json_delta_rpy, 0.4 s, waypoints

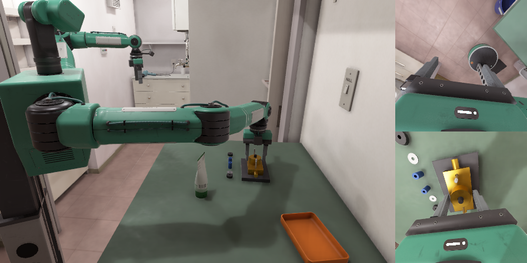R 763 -169 1071, 0 -1 -100, 86 -51 0, 58. L 419 525 1319, 0 0 -100, 0 -100 0, 110. Base. Camera 189 -931 1546, 35 86 -36, 92 -38 -1

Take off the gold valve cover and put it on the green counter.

{"right": {"position": {"x": -0.3, "y": -0.6, "z": -2.7}, "rotation": {"roll": 0.0, "pitch": -0.1, "yaw": 0.0}}, "left": {"position": {"x": -0.3, "y": 0.2, "z": 0.0}, "rotation": {"roll": 0.1, "pitch": -0.1, "yaw": 0.0}}}
